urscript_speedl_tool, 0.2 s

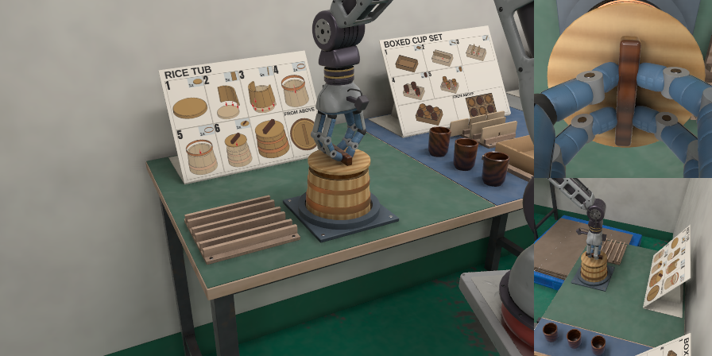R 135 415 972, 2 100 -4, -89 1 -45, 8, tips 19 -8 145, 18 16 143, -18 13 142, -18 -11 141. Camera 562, -2 44 90, 100 5 0

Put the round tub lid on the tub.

speedl(in_tool([-0.001, 0.000, 0.034, 0.00, 0.00, 0.00]), a=5)
rq_move(255)
set_thumb([0.000, 0.000, 0.000])
set_index([0.000, 0.000, 0.000])
set_middle([0.000, 0.000, 0.000])
set_ring([0.000, 0.000, 0.000])
